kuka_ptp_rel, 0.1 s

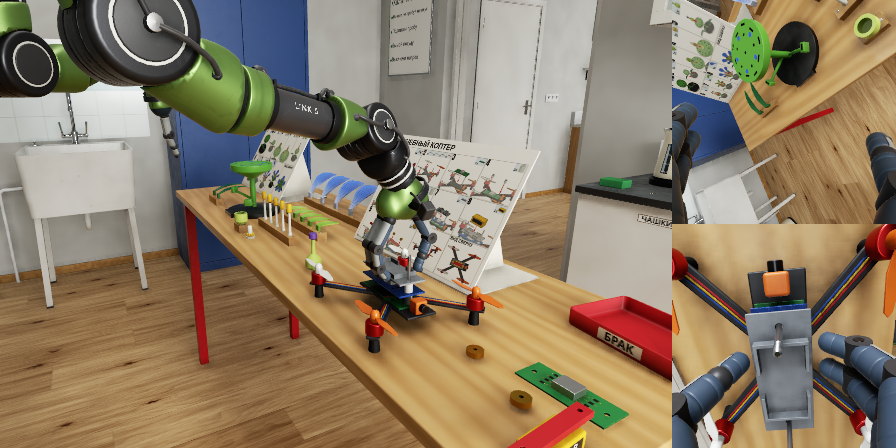R joints -5 9 68 -18 -40 -152, 569 -197 870, 0 0 -100, -98 22 0, 54, tips 0 -36 146, 12 35 146, -12 35 147. L joints 34 0 109 0 -103 0, 482 494 1065, 59 41 -70, -58 -39 -72, 126, tips 0 75 145, 12 -74 147, -12 -74 147. Torso joints 830. Base. Camera 47 -690 1148, 59 76 -27, 79 -62 -1

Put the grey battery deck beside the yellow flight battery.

R: GRIP(42.6)
R: SET_thumb({thumb_x 0.0, thumb_y 7.9, thumb_z 0.0})
R: SET_index({index_x 0.0, index_y -8.3, index_z 0.9})
R: SET_middle({middle_x 0.0, middle_y -8.9, middle_z -0.1})
